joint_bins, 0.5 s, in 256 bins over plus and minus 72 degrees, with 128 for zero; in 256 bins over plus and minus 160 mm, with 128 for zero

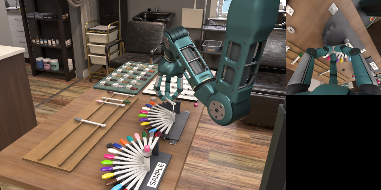R joints 45 -2 132 -20 -95 -149, 276 -238 993, 7 2 -100, -13 99 2, 9, tips 0 -11 151, 11 6 151, -13 8 152. Torso joints 790. Base. Camera 208 641 1401, 16 -90 -42, -98 -18 0

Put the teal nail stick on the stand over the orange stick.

127 128 127 128 129 129 0 128 128 128 128 129 127 128 128 128 128 128 128 128
